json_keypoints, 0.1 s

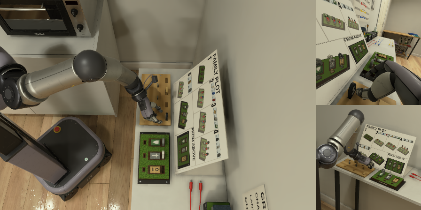R 396 -475 61, 42 -48 -77, -75 -66 1, 22, tips 13 15 104, 12 64 106, 5 37 62, -9 33 55. Base. Camera 65 -764 1065, 32 30 -90, 68 -74 0
{"arm": {"points": [346.1, -417.0, 153.3, 412.0, -460.9, 60.7, 380.6, -488.7, 61.0], "thumb": [12.7, 15.4, 104.4], "index": [12.4, 63.6, 105.5], "middle": [5.1, 36.5, 62.2], "ring": [-8.7, 33.5, 55.0]}, "base": [0.0, 0.0, 0.000]}

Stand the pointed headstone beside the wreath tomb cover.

{"arm": {"points": [358.9, -412.1, 140.6, 427.8, -457.4, 50.9, 396.2, -485.6, 50.9], "thumb": [12.9, 15.1, 104.5], "index": [12.4, 63.4, 105.5], "middle": [5.1, 36.6, 62.5], "ring": [-8.3, 33.4, 54.5]}, "base": [0.0, 0.1, 0.000]}
